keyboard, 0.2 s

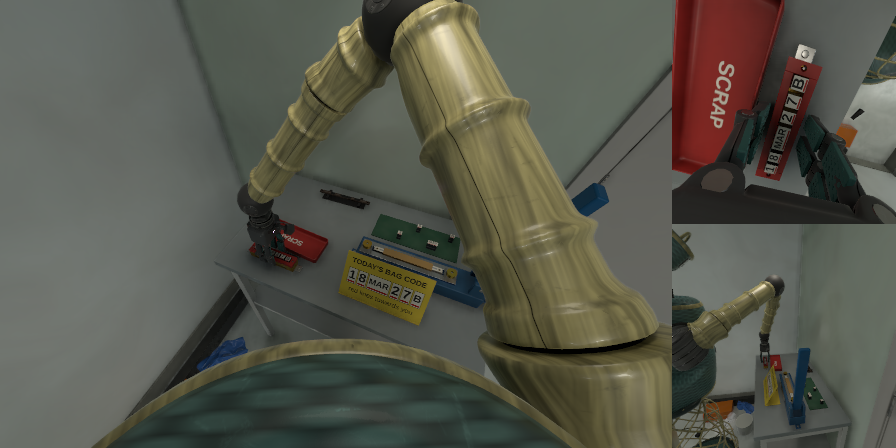R -199 687 474, 0 100 1, -40 0 -92, 46. Base. Head -2 49. Camera 731, 0 76 65, 100 0 0

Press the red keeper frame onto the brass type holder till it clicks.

> r16 w1 z29
